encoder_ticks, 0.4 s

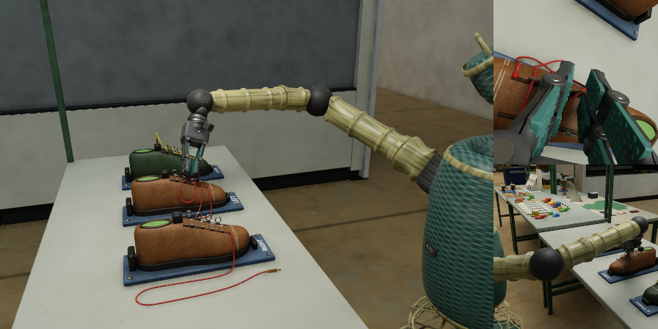R joints 121 48 66 79 -38 -68 -87, 869 -250 964, 15 63 -76, 91 20 35, 16. Torso joints 366. Camera 767 969 1426, -6 -94 -35, -100 7 -1
3430,2596,2797,2952,1616,1272,1059,16,366

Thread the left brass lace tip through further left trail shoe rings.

3407,2603,2813,2940,1653,1267,1034,16,366
